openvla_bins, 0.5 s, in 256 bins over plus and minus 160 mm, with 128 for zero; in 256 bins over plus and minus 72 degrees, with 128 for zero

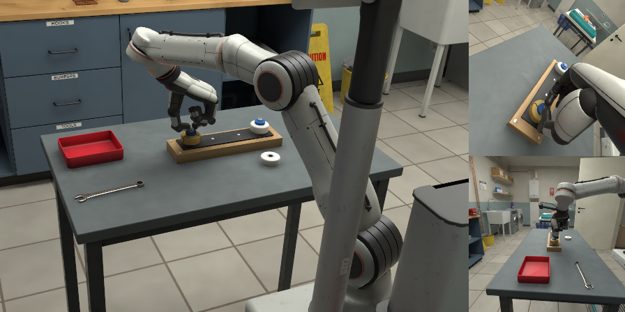R -114 -68 1589, -5 87 48, 85 -21 48, 0, tips 24 51 155, 26 79 156, 9 62 101, -14 57 89, -30 56 81. Camera 791, 6 -87 -49

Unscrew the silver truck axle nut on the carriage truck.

129 128 130 132 55 88 0 128 130 127 129 127 128 128 128 123 127 129 123 128 129 124
